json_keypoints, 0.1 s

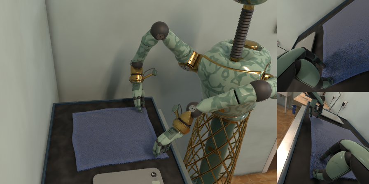R 289 -288 14, -5 31 -95, 96 29 5, 14, tips 13 21 104, 13 60 105, 5 37 62. L 474 -82 14, 2 -11 -99, -95 31 -6, 15, tips 13 -21 104, 13 -60 105, 5 -36 62. Camera 1099 211 708, -71 -46 -54, -57 82 5
{"right": {"points": [294.3, -324.4, 127.9, 272.3, -292.6, 13.0, 305.0, -282.6, 14.6], "thumb": [12.9, 21.4, 103.8], "index": [12.6, 59.5, 105.4], "middle": [5.3, 36.9, 62.4]}, "left": {"points": [471.7, -68.1, 133.5, 458.0, -76.5, 13.3, 490.8, -87.3, 15.3], "thumb": [12.5, -20.9, 103.8], "index": [12.9, -59.9, 105.0], "middle": [5.4, -36.4, 62.3]}}

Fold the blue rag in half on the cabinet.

{"right": {"points": [295.3, -324.7, 124.3, 272.1, -293.0, 9.5, 306.8, -282.5, 11.2], "thumb": [12.4, 19.2, 104.7], "index": [12.5, 59.4, 105.4], "middle": [5.3, 36.9, 61.8]}, "left": {"points": [472.1, -68.7, 130.3, 457.1, -76.4, 10.1, 491.7, -87.8, 12.0], "thumb": [12.5, -18.5, 104.4], "index": [12.8, -59.9, 105.0], "middle": [5.3, -36.4, 62.7]}}
